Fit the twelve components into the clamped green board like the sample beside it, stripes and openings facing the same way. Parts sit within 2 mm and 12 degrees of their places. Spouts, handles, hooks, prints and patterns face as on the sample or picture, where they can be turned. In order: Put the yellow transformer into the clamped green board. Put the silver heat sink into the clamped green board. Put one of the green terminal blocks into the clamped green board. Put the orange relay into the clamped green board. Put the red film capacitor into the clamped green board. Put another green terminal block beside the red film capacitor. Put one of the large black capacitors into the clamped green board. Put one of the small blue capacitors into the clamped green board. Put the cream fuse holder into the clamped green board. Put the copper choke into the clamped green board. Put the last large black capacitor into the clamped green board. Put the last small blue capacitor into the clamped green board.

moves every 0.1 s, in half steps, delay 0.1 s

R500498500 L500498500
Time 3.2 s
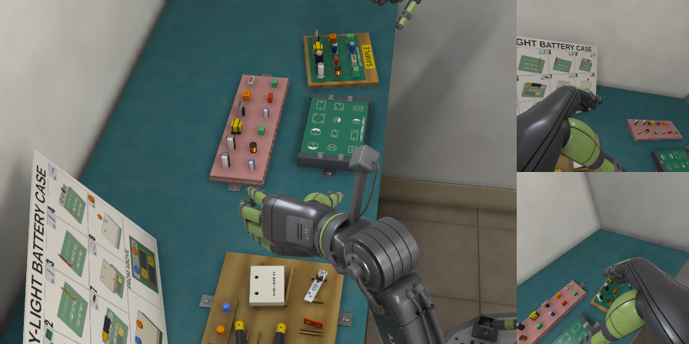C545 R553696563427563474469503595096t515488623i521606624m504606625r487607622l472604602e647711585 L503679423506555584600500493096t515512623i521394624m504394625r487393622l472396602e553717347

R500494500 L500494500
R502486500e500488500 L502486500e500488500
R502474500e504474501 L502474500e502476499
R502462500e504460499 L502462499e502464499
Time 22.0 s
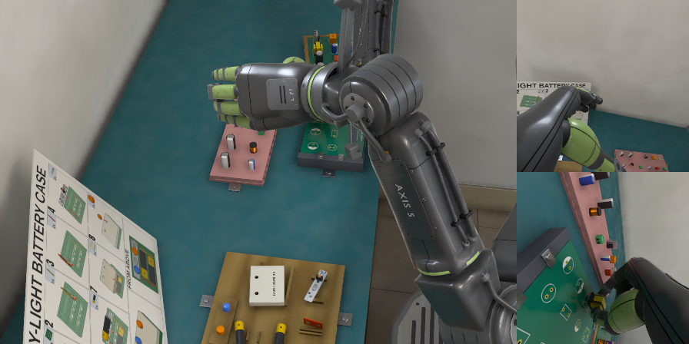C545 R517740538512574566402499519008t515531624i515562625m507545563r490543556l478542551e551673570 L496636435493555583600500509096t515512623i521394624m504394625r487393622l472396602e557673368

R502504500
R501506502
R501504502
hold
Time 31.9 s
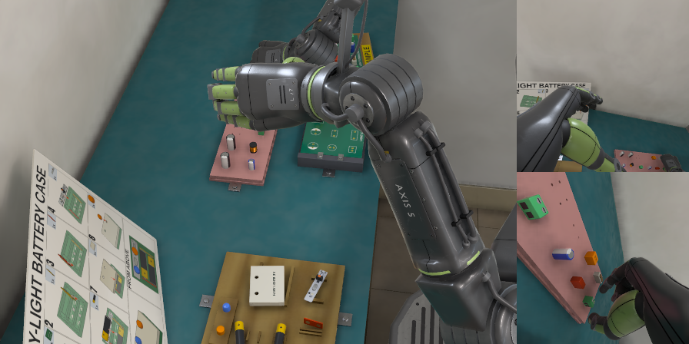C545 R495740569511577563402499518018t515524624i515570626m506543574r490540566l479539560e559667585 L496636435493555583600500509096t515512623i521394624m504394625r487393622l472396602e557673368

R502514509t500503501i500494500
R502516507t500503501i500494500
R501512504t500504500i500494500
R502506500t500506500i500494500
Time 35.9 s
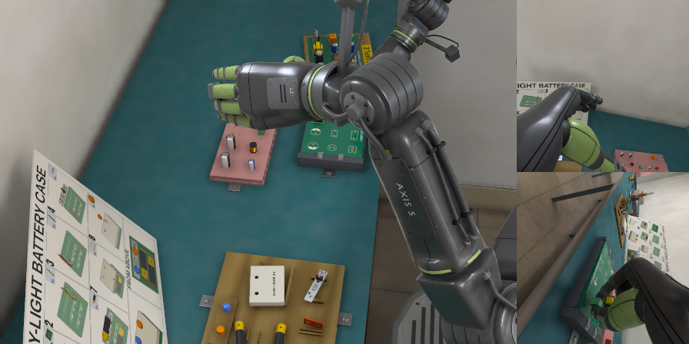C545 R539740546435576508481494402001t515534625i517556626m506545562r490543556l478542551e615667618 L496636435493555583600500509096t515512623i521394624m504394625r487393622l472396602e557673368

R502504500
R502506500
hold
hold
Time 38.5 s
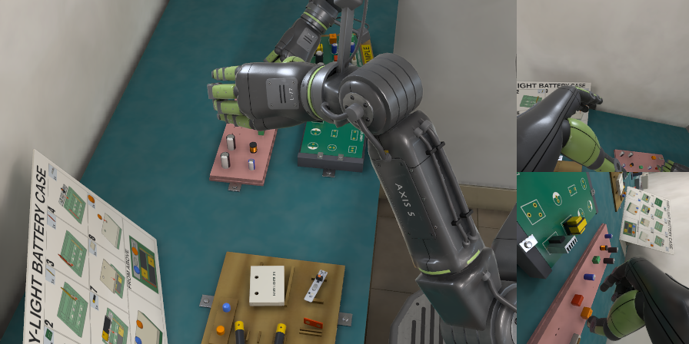C545 R492734558434575511481498402026t515518625i515575626m506544574r490540566l479539560e579651604 L496636435493555583600500509096t515512623i521394624m504394625r487393622l472396602e557673368

R457518514501500502500
R475514508
R491510504
hold
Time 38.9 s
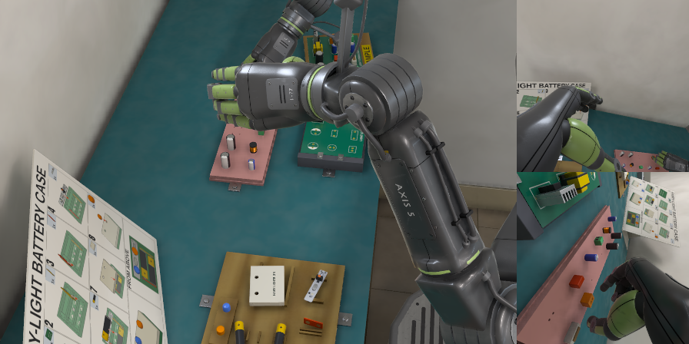C545 R482738561434574511481498402026t515518625i515575626m506544574r490540566l479539560e571654599 L496636435493555583600500509096t515512623i521394624m504394625r487393622l472396602e557673368

R502500500
hold
hold
R500504500t500506500i500495500
R497508497
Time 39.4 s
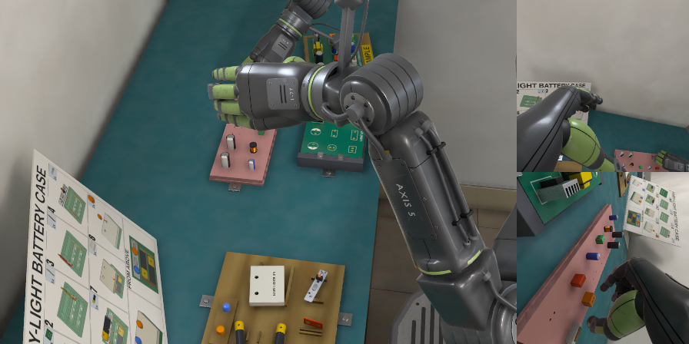C545 R482739561433574511481498402026t515518625i515575626m506544574r490540566l479539560e571655599 L496636435493555583600500509096t515512623i521394624m504394625r487393622l472396602e557673368

R497514497t500506500i500495500
R497514497t500506500i500495500
R500512498500498500500t500505500i499495500
R500506500t500506500i500495500
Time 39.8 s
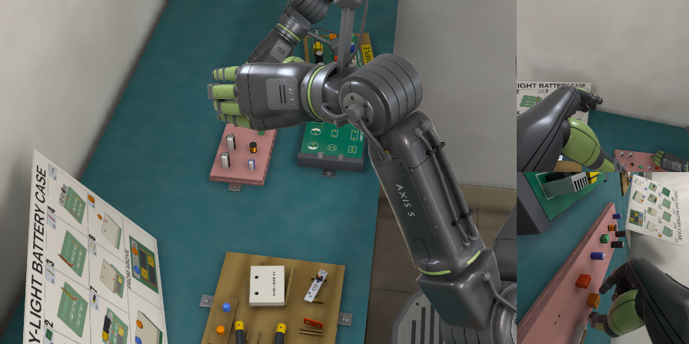C545 R481742561434574511481498402017t515525625i515570626m506544574r490540566l479539560e570657598 L496636435493555583600500509096t515512623i521394624m504394625r487393622l472396602e557673368

R502504500t500505500i500494500
Rt500505500i500494500
Rt500506500i500494500
Rt500502499i500498499
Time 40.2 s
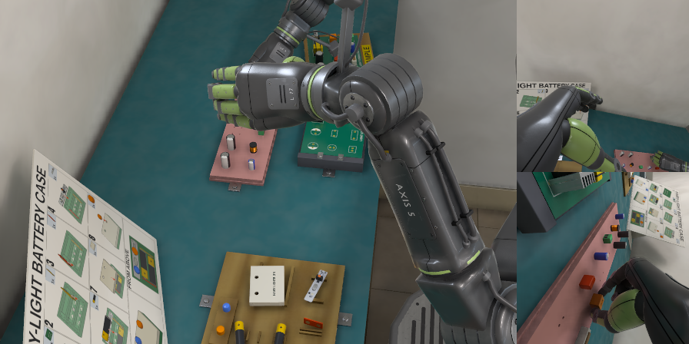C545 R480743561433574511482498402008t515531625i515564626m506544574r490540566l479539560e569658597 L496636435493555583600500509096t515512623i521394624m504394625r487393622l472396602e557673368

Rt500506498i501494498m500500499r500500499l500500499
Rt501510497i502490497m500500497r500500497l500500497
R502490500
R502482500m500500497r500500497
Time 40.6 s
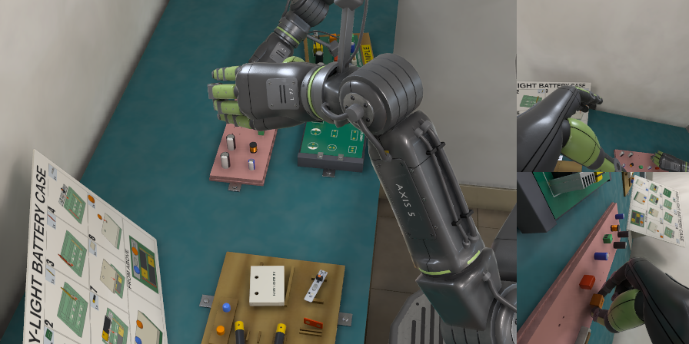C545 R480743561433574511482498402006t515532625i515562625m506544573r490540565l479539559e569658597 L496636435493555583600500509096t515512623i521394624m504394625r487393622l472396602e557673368

R504470501m500500497r500500497l501501498
R511460499t501509497m500500497l501501498
R526454494m500500497r500500497l501501498
R542454490m500500497r500500497l500500498
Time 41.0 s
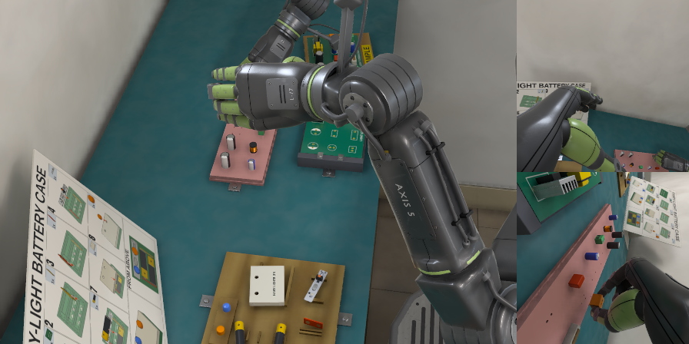C545 R481738560433574511482498402005t515533625i516562626m506544569r490540561l479540556e571654598 L496636435493555583600500509096t515512623i521394624m504394625r487393622l472396602e557673368

R561458486
R575466481m500500497r500501497l500500498
R586478478
R593488476m500500497l500501498
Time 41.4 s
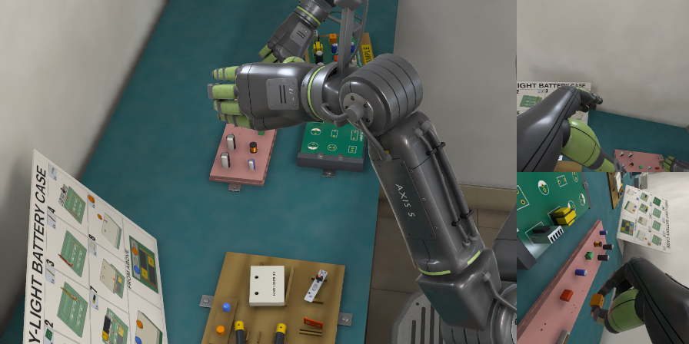C545 R493730557433574511482499402005t515533624i516562626m507544566r490540558l479540553e580647604 L496636435493555583600500509096t515512623i521394624m504394625r487393622l472396602e557673368

R595496474
R593500476m500501498r499501499
R588508477
R581514479
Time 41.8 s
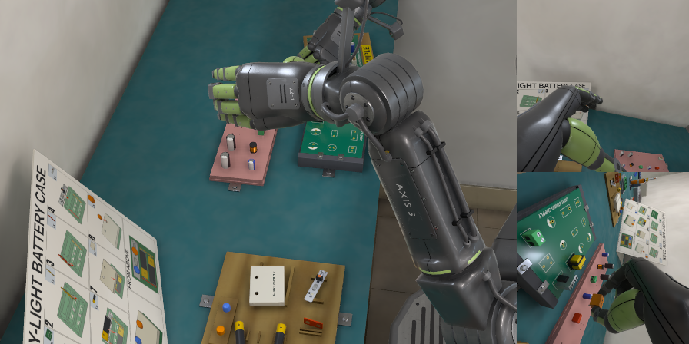C545 R513729552433574511482499402006t515533624i516562626m507544563r490541557l478541552e595651613 L496636435493555583600500509096t515512623i521394624m504394625r487393622l472396602e557673368

R566522481
R551526486
R531528491
R515528498
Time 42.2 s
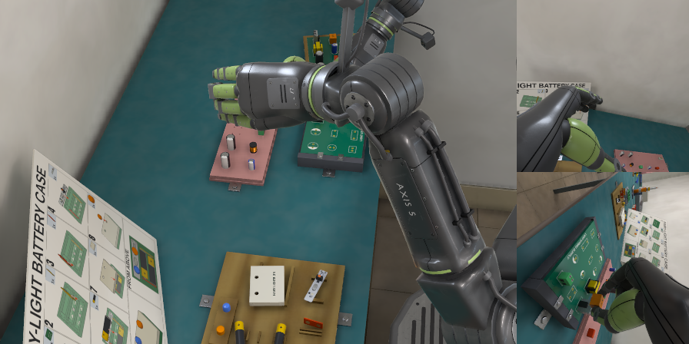C545 R527733548433574511482499402006t515533624i516562626m507545563r490542556l478541551e605660616 L496636435493555583600500509096t515512623i521394624m504394625r487393622l472396602e557673368

R506522500
R504514499
hold
R502500500
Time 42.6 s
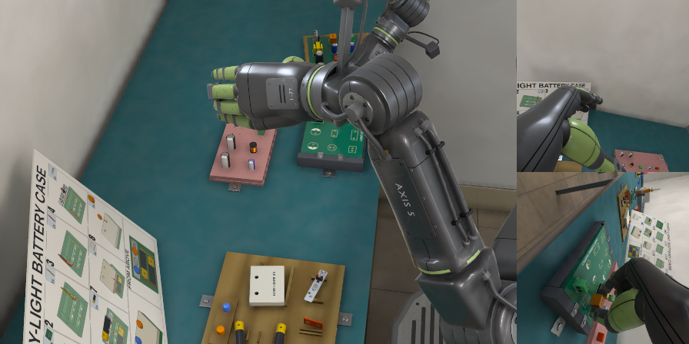C545 R529738548434574511482499402006t515533624i516562626m507545563r490542556l478541551e606664617 L495636435493555583600500509096t515512623i521394624m504394625r487393622l472396602e557673368

hold
hold
R502500500496500499500
R501502502492498498500
R501504504492498500500t502509498r500501499
